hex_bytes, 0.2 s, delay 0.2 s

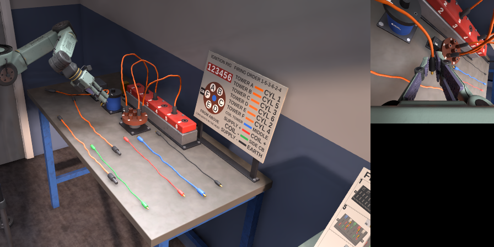R -324 782 1555, 65 74 18, 72 -53 -45, 14. Base. Camera 909, 3 50 87, 100 -7 0

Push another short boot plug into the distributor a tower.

88385788062B8C0A41FFF800800800
